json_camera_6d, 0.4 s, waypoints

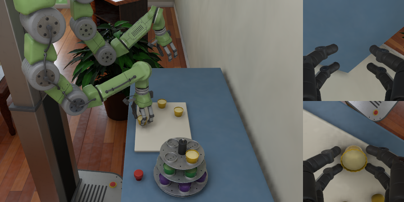R -41 81 1405, 0 82 58, -50 -50 70, 42, tips 18 -29 146, 18 29 146, -18 29 146, -18 -29 146. L 92 -248 1644, 29 66 69, -53 -49 69, 54, tips 19 35 146, 18 -35 147, -18 -34 146, -18 34 146. Base. Camera 919, 0 -82 -58
{"right": {"position": [-0.041, 0.081, 1.405], "rotation": [-0.863, 0.290, -0.413, -0.505, -0.501, 0.703], "gripper": 0.042, "thumb": [0.018, -0.029, 0.146], "index": [0.018, 0.029, 0.146], "middle": [-0.018, 0.029, 0.146], "ring": [-0.018, -0.029, 0.146]}, "left": {"position": [0.092, -0.248, 1.644], "rotation": [-0.798, 0.566, -0.205, -0.527, -0.492, 0.693], "gripper": 0.054, "thumb": [0.019, 0.035, 0.146], "index": [0.018, -0.035, 0.147], "middle": [-0.018, -0.034, 0.146], "ring": [-0.018, 0.034, 0.146]}, "base": [0.000, 0.000, 0.000]}

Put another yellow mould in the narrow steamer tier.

{"right": {"position": [-0.041, 0.081, 1.406], "rotation": [-0.863, 0.293, -0.412, -0.505, -0.500, 0.703], "gripper": 0.033, "thumb": [0.018, -0.025, 0.146], "index": [0.018, 0.024, 0.146], "middle": [-0.018, 0.025, 0.146], "ring": [-0.018, -0.025, 0.146]}, "left": {"position": [0.091, -0.248, 1.645], "rotation": [-0.798, 0.566, -0.205, -0.527, -0.491, 0.694], "gripper": 0.054, "thumb": [0.019, 0.035, 0.146], "index": [0.018, -0.034, 0.147], "middle": [-0.018, -0.034, 0.146], "ring": [-0.018, 0.034, 0.146]}, "base": [0.000, 0.000, 0.000]}
